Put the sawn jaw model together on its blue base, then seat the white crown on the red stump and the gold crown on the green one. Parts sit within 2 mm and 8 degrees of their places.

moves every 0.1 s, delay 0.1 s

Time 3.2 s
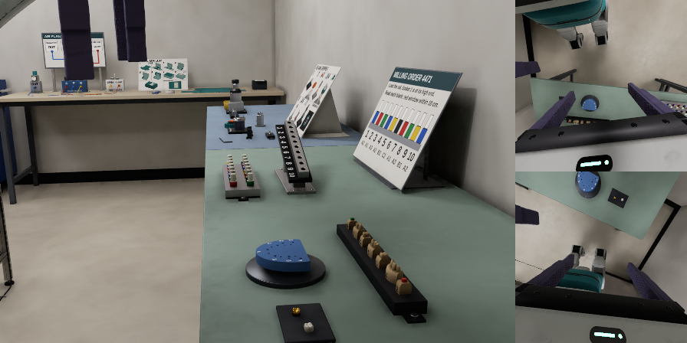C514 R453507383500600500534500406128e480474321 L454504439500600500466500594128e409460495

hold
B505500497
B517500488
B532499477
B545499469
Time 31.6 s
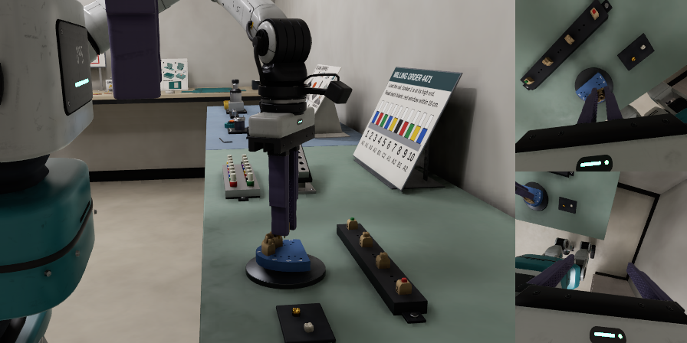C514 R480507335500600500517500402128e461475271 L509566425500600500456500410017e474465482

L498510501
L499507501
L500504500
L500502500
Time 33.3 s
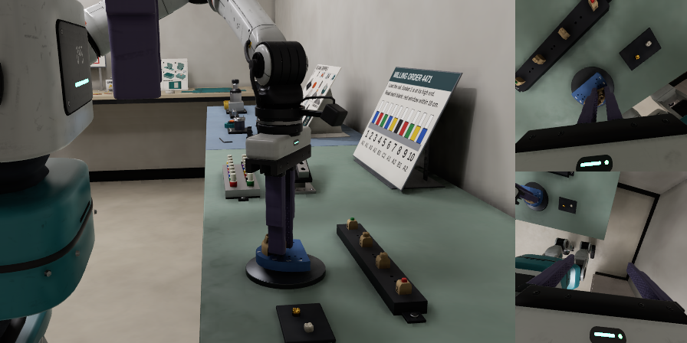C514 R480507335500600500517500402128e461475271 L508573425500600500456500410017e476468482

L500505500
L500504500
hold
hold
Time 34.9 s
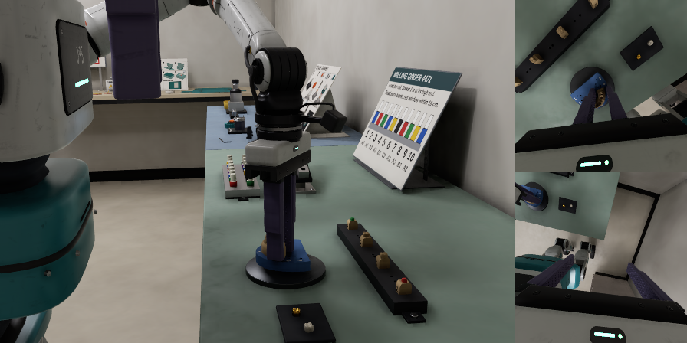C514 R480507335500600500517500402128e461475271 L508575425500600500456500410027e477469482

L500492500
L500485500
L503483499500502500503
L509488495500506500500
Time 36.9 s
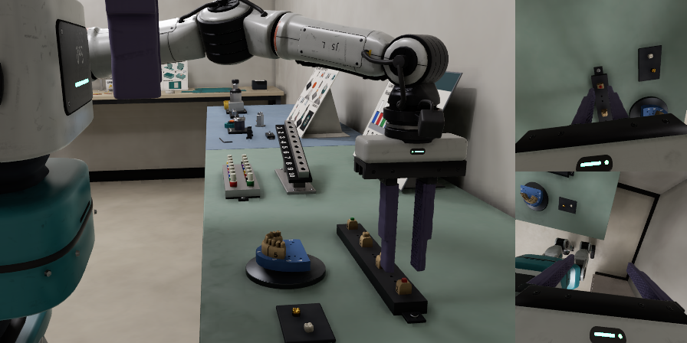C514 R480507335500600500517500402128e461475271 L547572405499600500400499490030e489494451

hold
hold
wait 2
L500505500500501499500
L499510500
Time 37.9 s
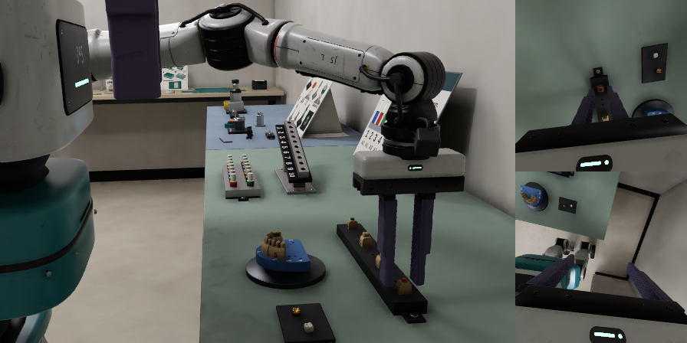C514 R480507335500600500517500402128e461475271 L547578405500600500400500492030e490496451

L500503500
hold
L500500500500500500478
hold
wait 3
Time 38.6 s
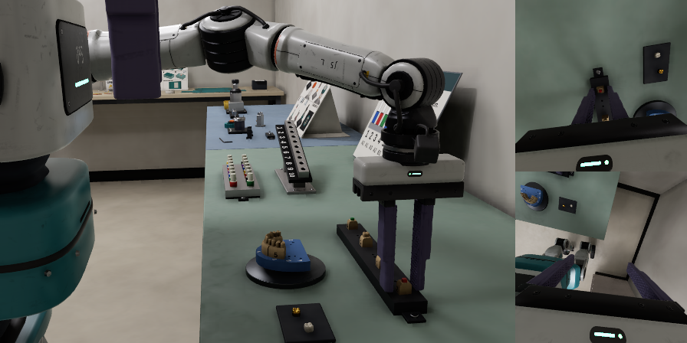C514 R480507335500600500517500402128e461475271 L547579405500600500400500492030e490497451

hold
hold
hold
L500497500
L500493500
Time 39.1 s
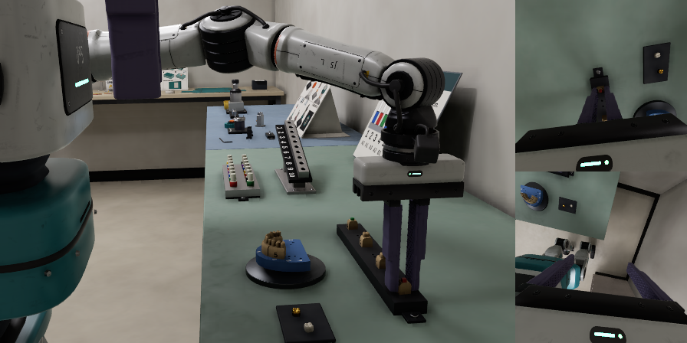C514 R480507335500600500517500402128e461475271 L547579405500600500400500492016e490497451

L500486500
L499480500500501500500
L496477503500504500500
L492477508500509500500
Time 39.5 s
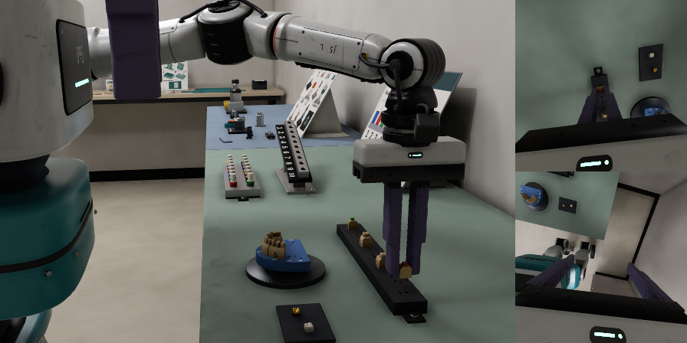C514 R480507335500600500517500402128e461475271 L547572405500600500400500493016e489494452

L488480513500514500500e496480522
L484486517500519501500e494481527
L480493521500523501500
L477498523500526501500
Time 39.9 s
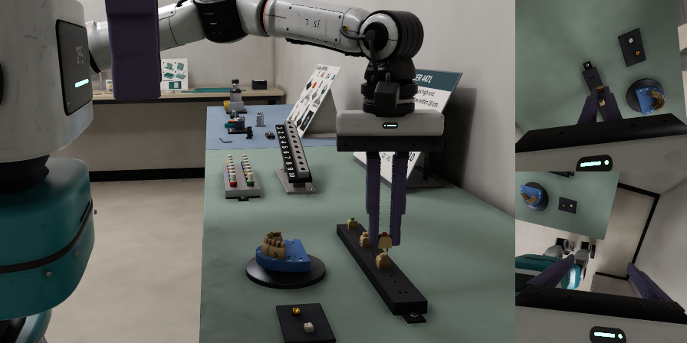C514 R480507335500600500517500402128e461475271 L541564411501600500402501517016e488485461

L475500525500528501500
L473500527500530501500
L473500527500531501500
L473500526500530501500
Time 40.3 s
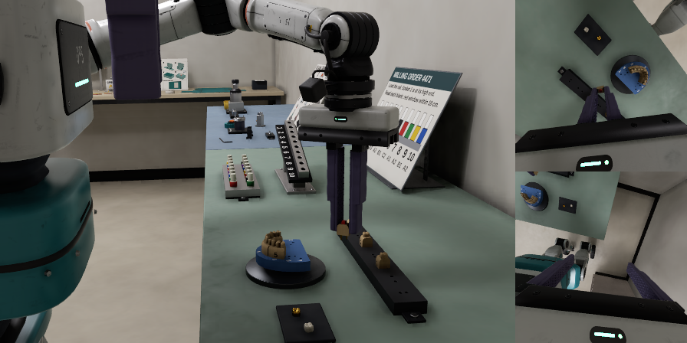C514 R480507335500600500517500402128e461475271 L529564422501600499419501558016e484482478

L475500525501529501500
L476500524501527501500
L478500522500524501500e486498524
L482501519500521501500
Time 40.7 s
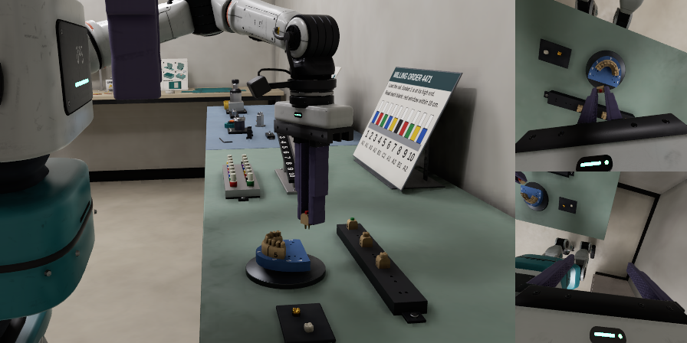C514 R480507335500600500517500402128e461475271 L518564433500600499451501587016e477482493

L486502514501516501500
L490505509501511501500
L494509504
L496513501500501500500
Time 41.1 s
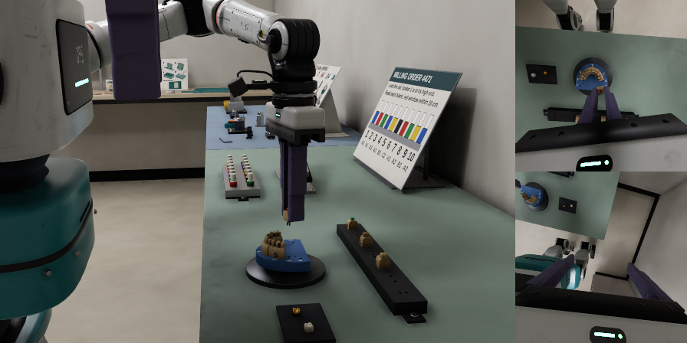C514 R480507335500600500517500402128e461475271 L513566438499600500471500596016e473482500

L497513500
L498510500
L499507499
L500505499
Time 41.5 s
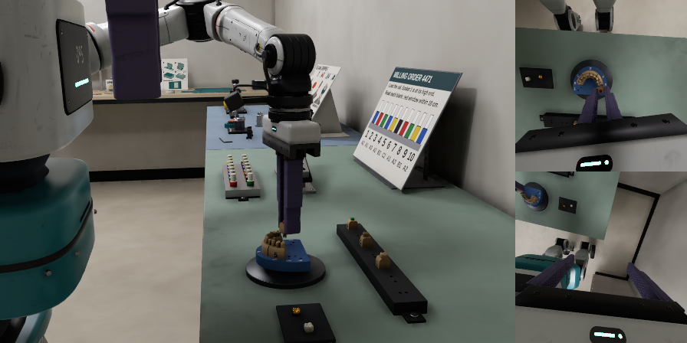C514 R480507335500600500517500402128e461475271 L511571438499600500471500596016e473484500

hold
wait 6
L499500500
L499501500500501500500
L499503500
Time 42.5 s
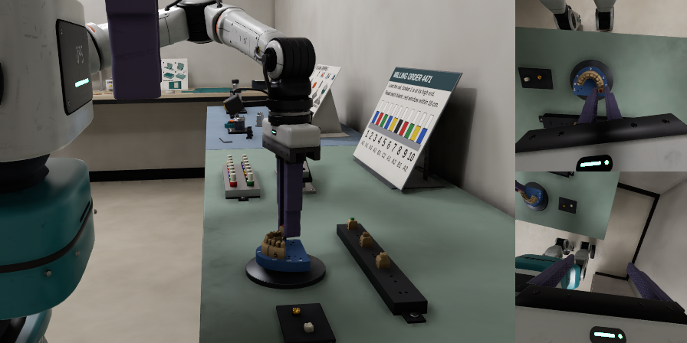C514 R480507335500600500517500402128e461475271 L511572438499600500471500596016e474485500

L499505500
L500505500
L500505500
L500505501
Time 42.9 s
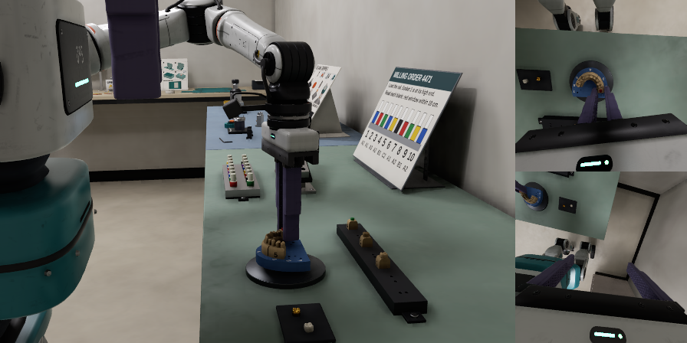C514 R480507335500600500517500402128e461475271 L511573438500600500472500596016e474486500

L500505500
L500504500
hold
hold
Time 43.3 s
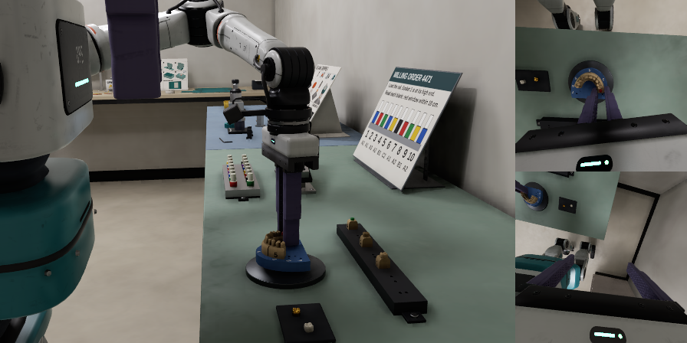C514 R480507335500600500517500402128e461475271 L511575438500600500472500596016e474487500

L500500500
hold
hold
hold
L500500500500500500515
L500500500500500500510
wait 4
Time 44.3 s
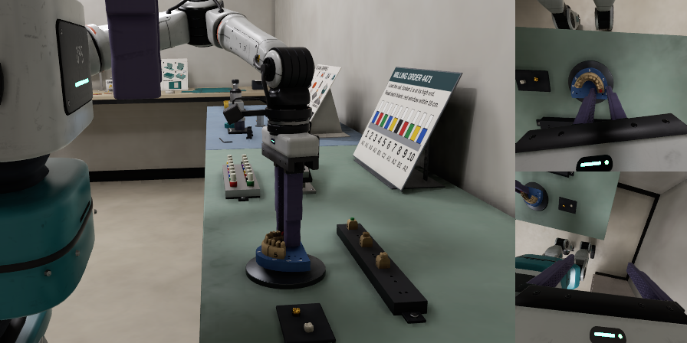C514 R480507335500600500517500402128e461475271 L511575438500600500472500596029e474487500

L500499500
L500497500
L500492500
L500485500
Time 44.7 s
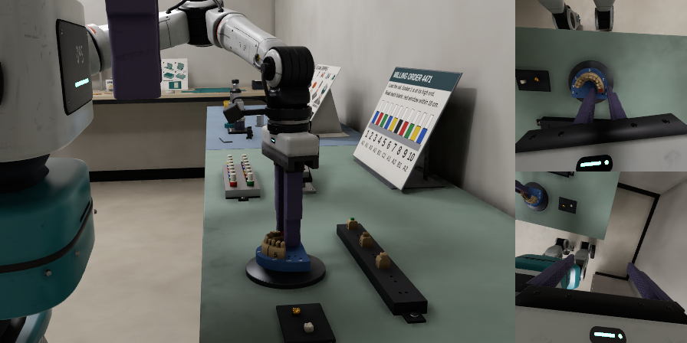C514 R480507335500600500517500402128e461475271 L511574438500600500472500596026e474486500

L502483501500499499504
L505487503500495499500
L508493507500489500500
L512497511500484500500
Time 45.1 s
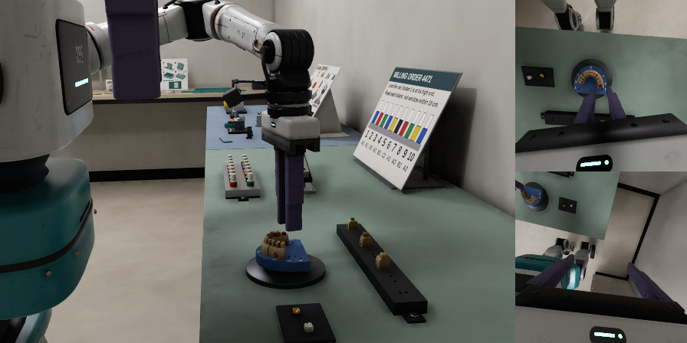C514 R480507335500600500517500402128e461475271 L512568439501600500469500595026e473484501

L516498514500479500500
L519499516500475500500
L521500517500473500500e500498499
L523500518500471500500
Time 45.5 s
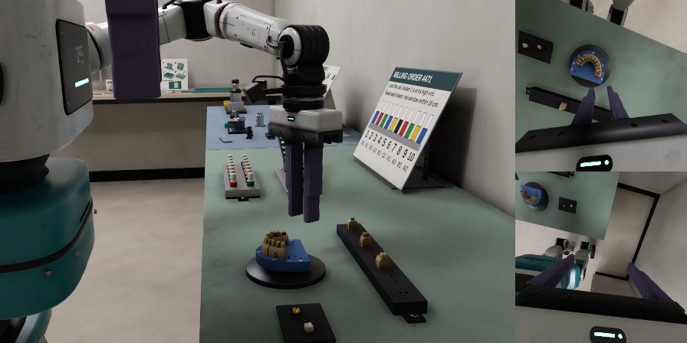C514 R480507335500600500517500402128e461475271 L519567445500600500441500581030e472484502

L525500519500470500500
L524500520500469500500
L523500520501470499500
L522500519501471499500
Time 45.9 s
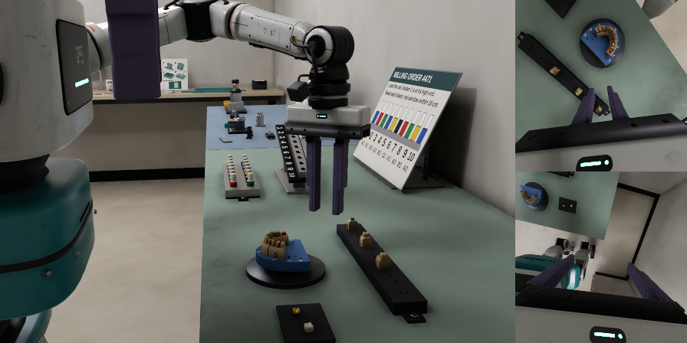C514 R480507335500600500517500402128e461475271 L529567453500600500411500546030e473484501

L521502517500473500500
L519505515500477500500
L516507512501481499500
L512509509501485499500
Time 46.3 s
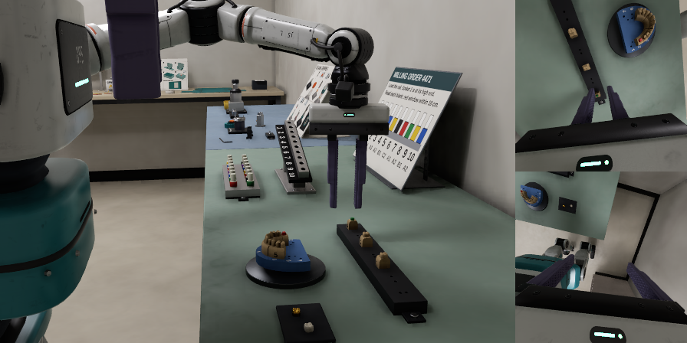C514 R480507335500600500517500402128e461475271 L538568461499600500400499506030e475486499

L507509506500490499500e503502497
L503506503
L501503501
hold
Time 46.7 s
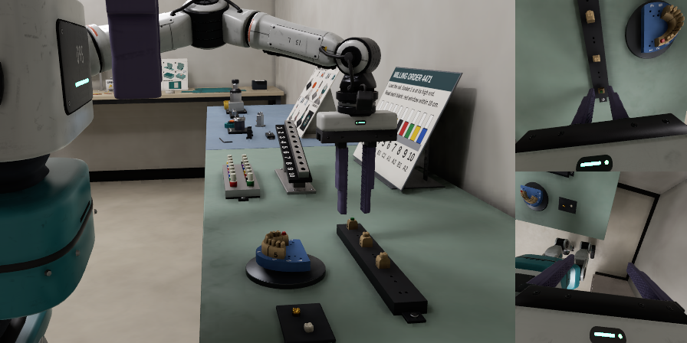C514 R480507335500600500517500402128e461475271 L542571464500600500400500490030e476488497

hold
hold
hold
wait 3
L500505499500500501500
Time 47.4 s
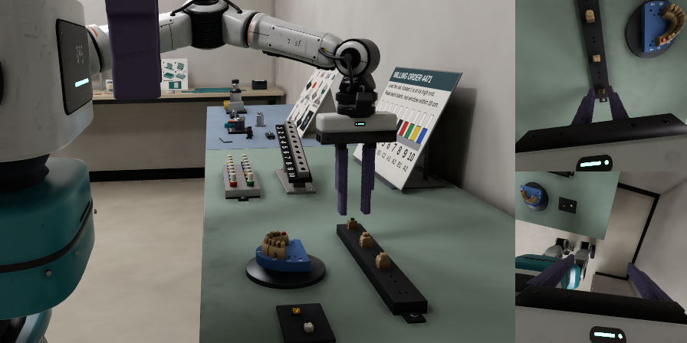C514 R480507335500600500517500402128e461475271 L542572464501600500400501491030e476488498

L500510499
L500513500
L500513501
L500510500
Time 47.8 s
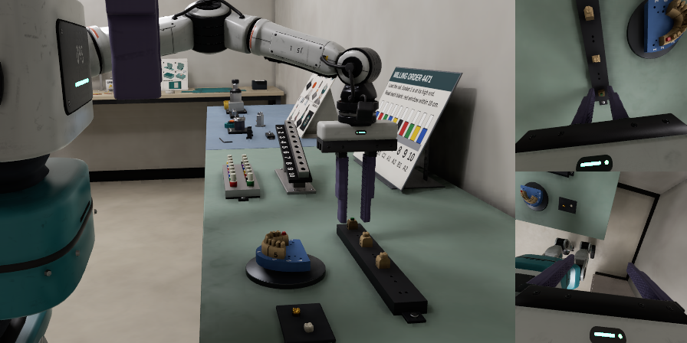C514 R480507335500600500517500402128e461475271 L542576464499600500400499491030e477490497

L501507500
L500504500
hold
L500500500
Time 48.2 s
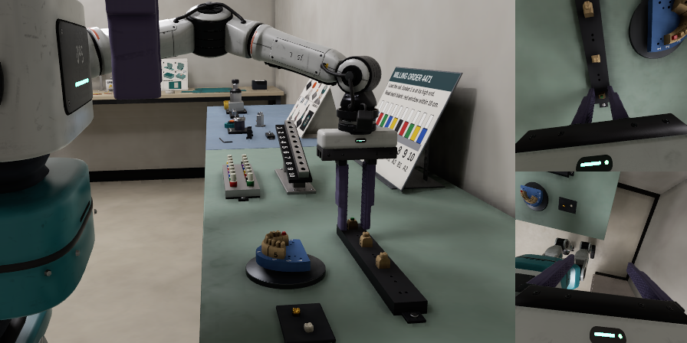C514 R480507335500600500517500402128e461475271 L542579464500600500400500491030e478491497

L500500500500500500478
hold
L500500500
hold
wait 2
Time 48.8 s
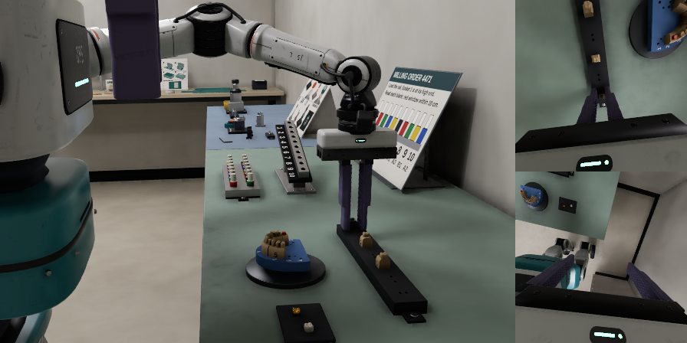C514 R480507335500600500517500402128e461475271 L542579464500600500400500491016e478492497

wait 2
L500497500
L500493500
L500486500
L499480499
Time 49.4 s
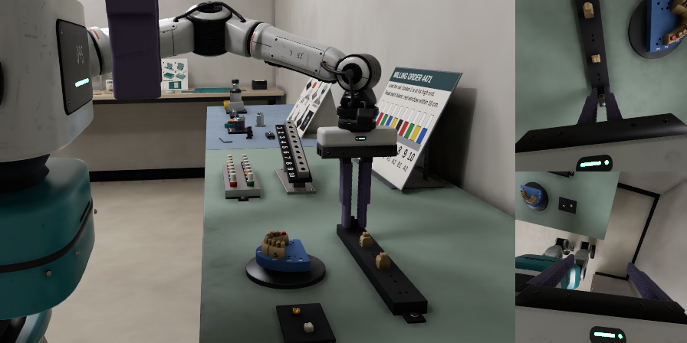C514 R480507335500600500517500402128e461475271 L542578464500600500400500491016e478491497

L497476496500496500500
L494476491500491500500
L490481485500486500500
L486487480500481501500
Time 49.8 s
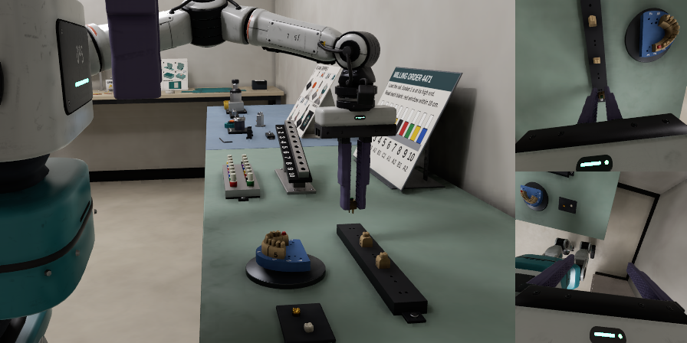C514 R480507335500600500517500402128e461475271 L541568462500600500401500484016e476486497

L483493476499476501500e498487496
L481498474499473500500e498486495
L479500472500471500500
L479500470500470500500
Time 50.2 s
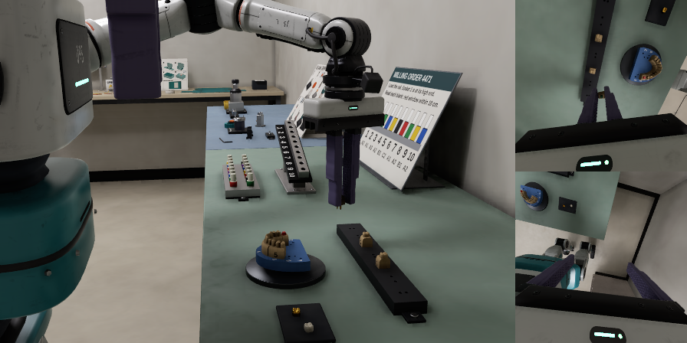C514 R480507335500600500517500402128e461475271 L533564452500600500413500451016e475480496

L479500469500469500500
L478500469500469500500
L479500470499471500500
L480500472499472500500e501487485
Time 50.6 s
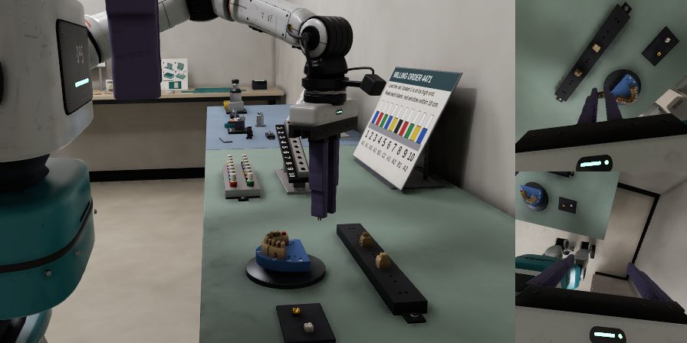C514 R480507335500600500517500402128e461475271 L524564438500600500444501417016e475474491

L482500476500475501500e500486484
L485500479500479500500
L489502484500483500500
L492504489500488500500
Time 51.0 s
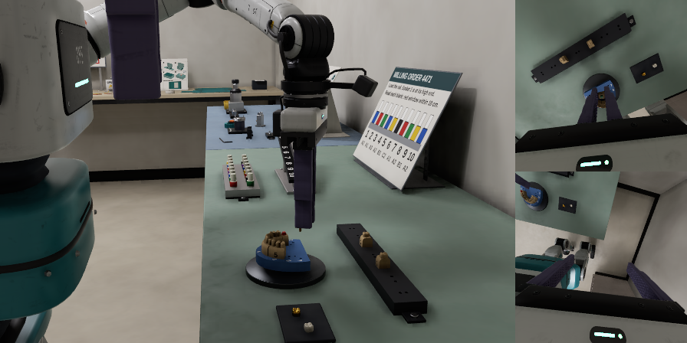C514 R480507335500600500517500402128e461475271 L517564428500600500475500403016e476469484

L494509494
L496512499499499500500
L497513500
L498511501
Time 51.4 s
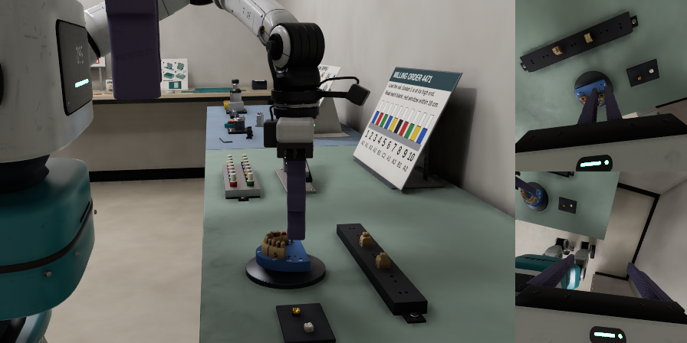C514 R480507335500600500517500402128e461475271 L513568424500600500489500401016e477469482

L499507500
L500504500
L500502500
hold
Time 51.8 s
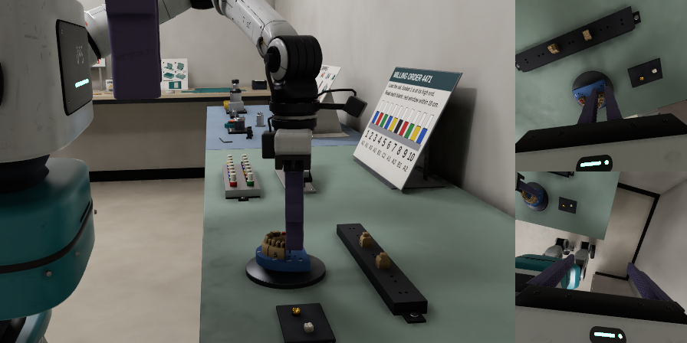C514 R480507335500600500517500402128e461475271 L513571424500600500489500401016e477470482

hold
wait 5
L499502501501499500500
L499503501
L500504500
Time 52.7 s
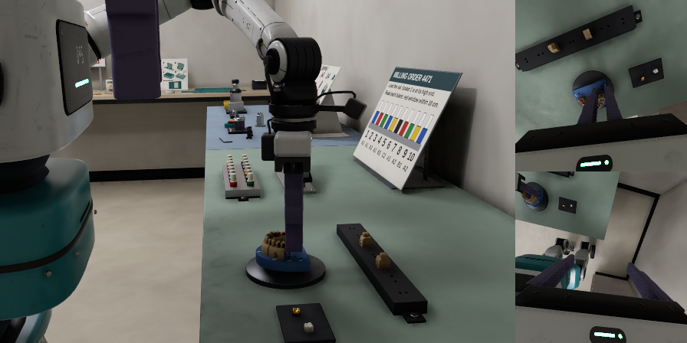C514 R480507335500600500517500402128e461475271 L512572424500600500490500400016e478470482

L500505500
L500506500
L500505500
L500505500
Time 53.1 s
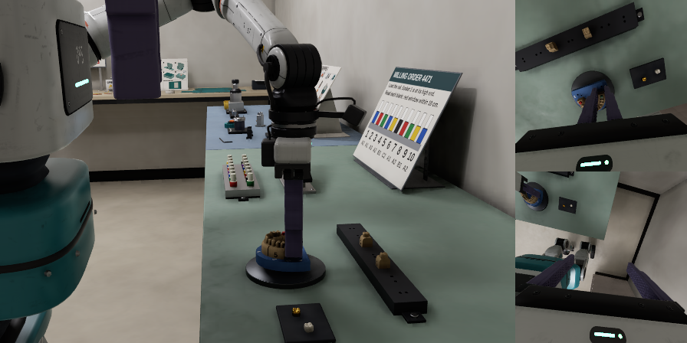C514 R480507335500600500517500402128e461475271 L512574424500600500490500400016e478471481

L500504500
hold
hold
L500500500
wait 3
L500500500500500500515
L500500500500500500510
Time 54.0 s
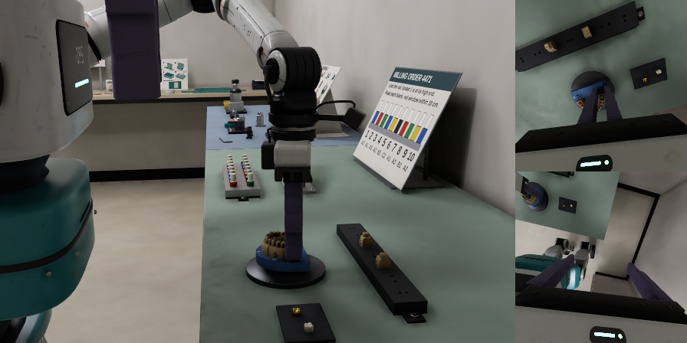C514 R480507335500600500517500402128e461475271 L512575424500600500490500400016e479472481

hold
hold
L500499500
L500497500
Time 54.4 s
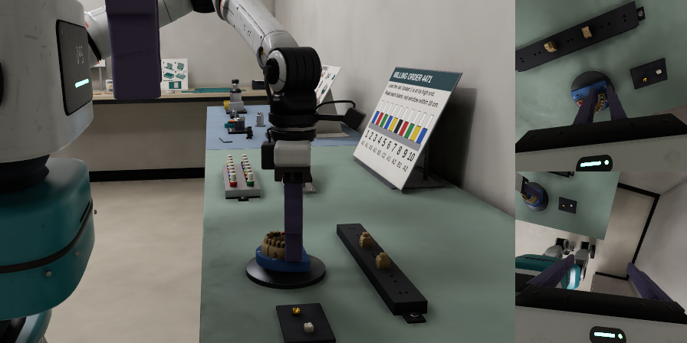C514 R480507335500600500517500402128e461475271 L512575424500600500490500400027e479472481

L500492500
L500485500
L501483500500501501504
L504488500500505501500
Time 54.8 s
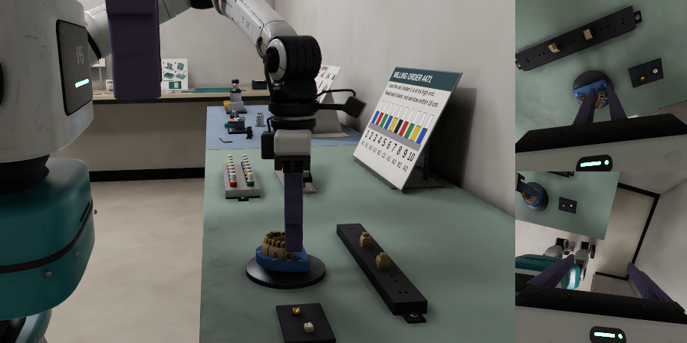C514 R480507335500600500517500402128e461475271 L512570424500600500490500401026e477470482

L509494500500511500500
L514497500500516500500
L517498501500520500500
L520499500500524500500
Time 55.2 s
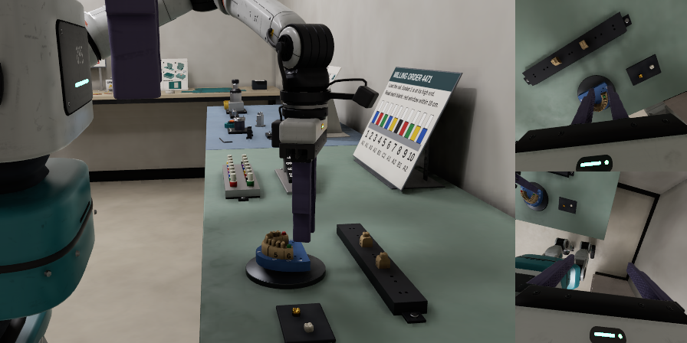C514 R480507335500600500517500402128e461475271 L517567424500600500471500404030e478471482

L523500500500528500500
L525500500500530500500
L525500501500530500500
L526500501500531500500
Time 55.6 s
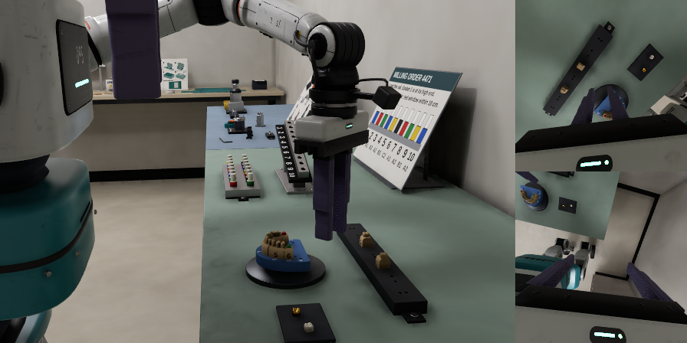C514 R480507335500600500517500402128e461475271 L527567425499600500434500425030e481478480

L526500500500531499500
L524501500500529499500
L522501500500527500500
L520504501500524500500
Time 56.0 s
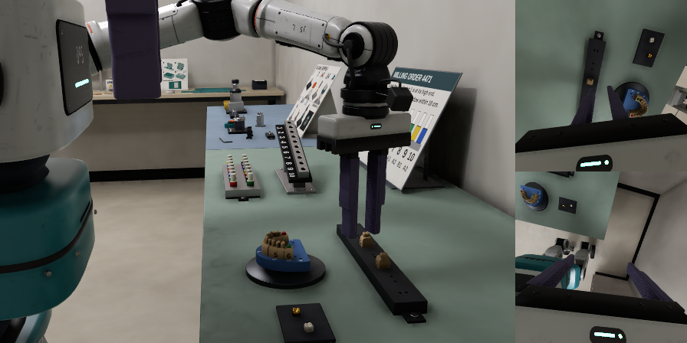C514 R480507335500600500517500402128e461475271 L538567425499600500408500461030e485484476

L517508500500520499500
L512510500500515499500
L508509500500510500500
L504506501
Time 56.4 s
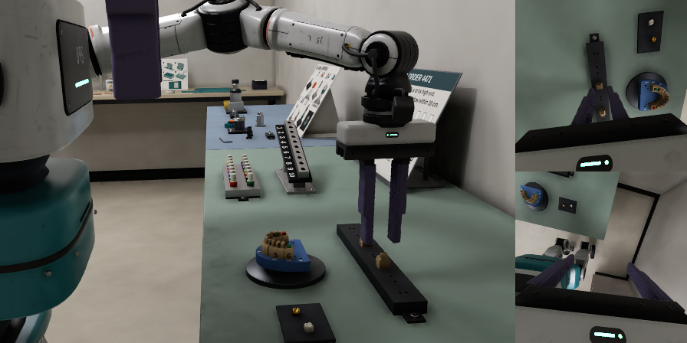C514 R480507335500600500517500402128e461475271 L545571425499600500401499488030e487490472

L501503500
hold
hold
hold
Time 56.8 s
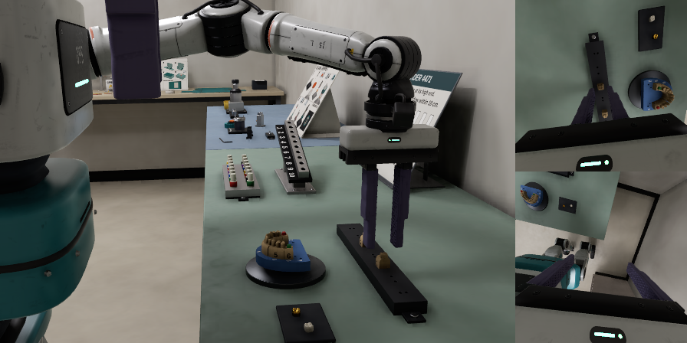C514 R480507335500600500517500402128e461475271 L545572425499600501400499490030e488491471

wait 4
L500505500500501499500e500498500
L500510500
L500513500
L500514500
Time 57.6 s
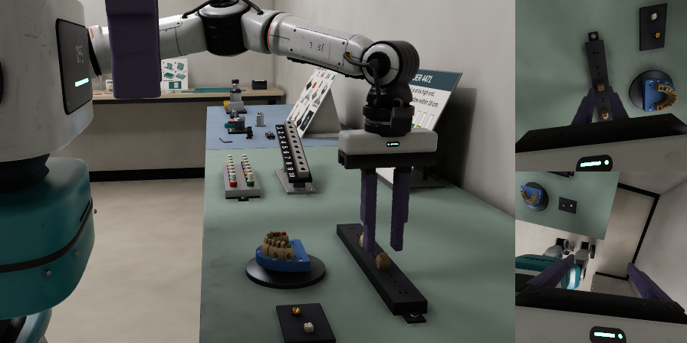C514 R480507335500600500517500402128e461475271 L545574425500600501400500491030e488491471

L500511500499500500500
L500507500
L500503500
hold
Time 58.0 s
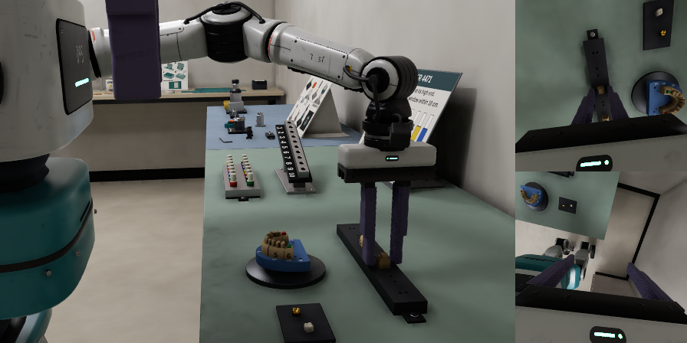C514 R480507335500600500517500402128e461475271 L545579425500600500400500491030e488494471

L500500500500500500478
hold
L500500500
hold
hold
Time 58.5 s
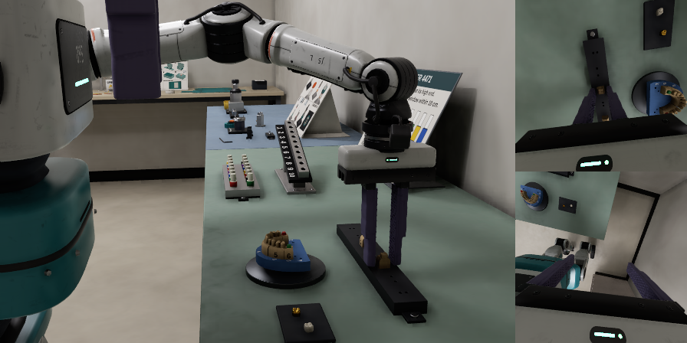C514 R480507335500600500517500402128e461475271 L545579425500600500400500491016e488494471

hold
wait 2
L500497500
L500493500
L500486500
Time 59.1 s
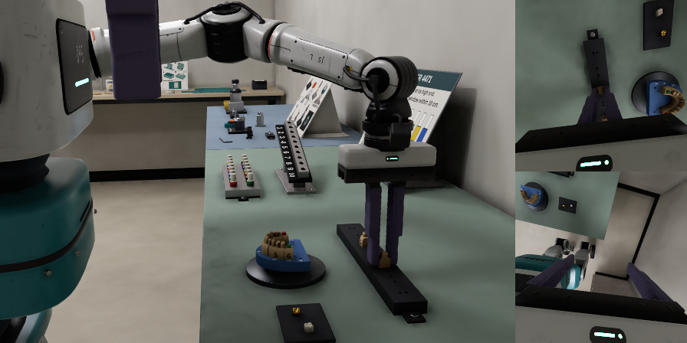C514 R480507335500600500517500402128e461475271 L545578425500600500400500491016e488494471

L499480500500501500500
L497477501500504500500
L495477503500508500500
L491480505500513500500
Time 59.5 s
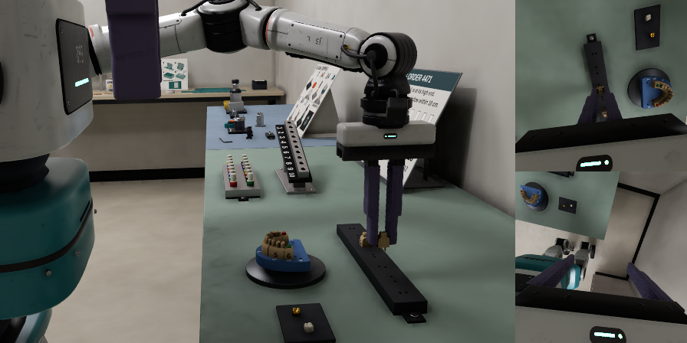C514 R480507335500600500517500402128e461475271 L545569425501600500400501495016e487490472

L488486505500518501500
L485493506501523501500
L483498508501526500500
L482500509500528500500
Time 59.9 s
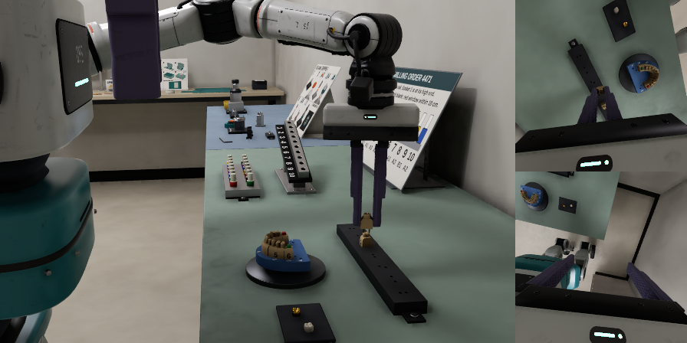C514 R480507335500600500517500402128e461475271 L539564428501600500403500526016e485486478

L480500509500529501500e492496518
L479500509500530501500
L479500509500531501500
L479500510500531501500
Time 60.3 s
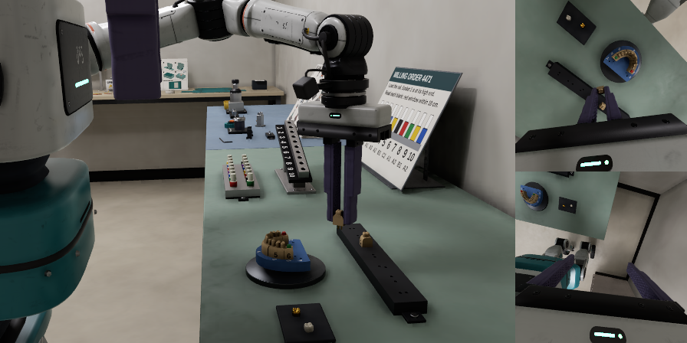C514 R480507335500600500517500402128e461475271 L530564432501600500425501566016e481484487

L480501510500530501500
L481500509500529500500
L482500508500527500500
L485500507501523500500
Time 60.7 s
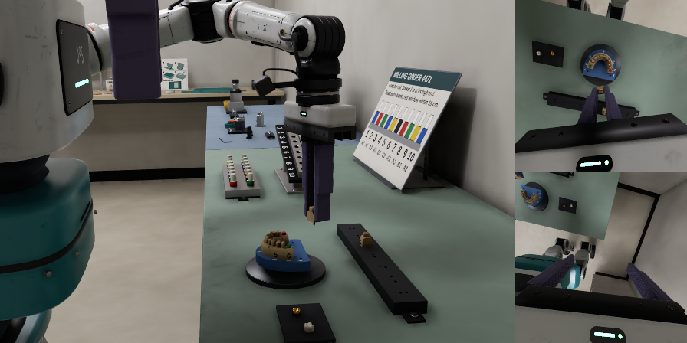C514 R480507335500600500517500402128e461475271 L521564436501600499462501592016e477485495

L487501506501520501500e494498508
L490502504500515501500
L492504503500510501500
L495509502500505500500
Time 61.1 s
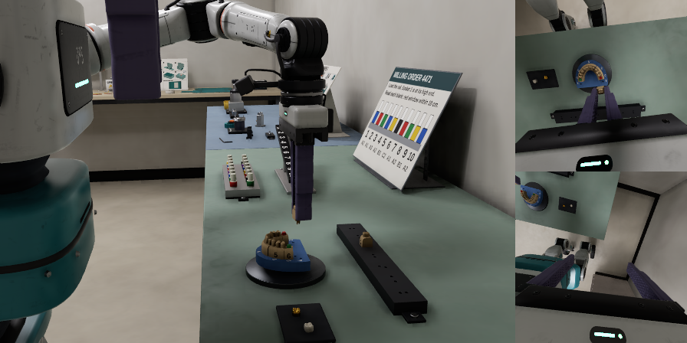C514 R480507335500600500517500402128e461475271 L516565438500600500488500599016e474485499

L497513501
L497513500
L498510499
L499507499
